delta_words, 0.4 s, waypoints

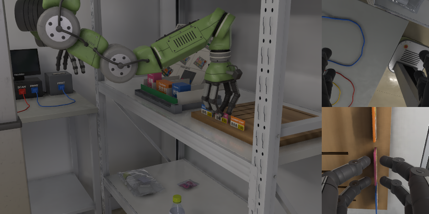R 178 306 1066, 5 100 3, -88 6 -47, 13, tips 18 -15 147, 18 14 147, -18 14 147, -18 -15 147. L -414 277 1659, 0 100 0, 72 0 -69, 126, tips 18 74 147, 18 -74 147, -18 -74 147, -18 74 147. Base. Camera 359, 0 27 96, 100 1 0

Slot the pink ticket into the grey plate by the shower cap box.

R down 7 tipaway 0 close 13t500508500i500491500m500492500r500509500 L right 0 B500500500
